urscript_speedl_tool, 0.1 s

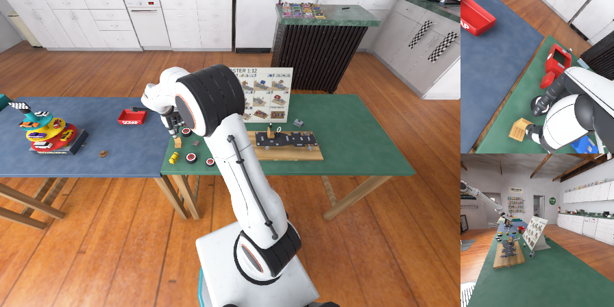R -280 650 643, 1 99 -14, 3 14 99, 6, tips 21 46 176, 22 86 178, 9 62 106, -14 57 94, -31 55 84. Base. Camera 733, 0 79 61, 100 0 0

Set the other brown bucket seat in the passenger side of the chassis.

speedl(in_tool([0.002, 0.011, 0.080, 0.00, 0.00, 0.00]), a=5)
rq_move(243)
set_thumb([0.000, 0.000, 0.000])
set_index([0.000, 0.000, 0.000])
set_middle([0.000, 0.000, 0.000])
set_ring([0.000, 0.000, 0.000])
set_little([0.000, 0.000, 0.000])
set_base([0.000, 0.000, 0.00])
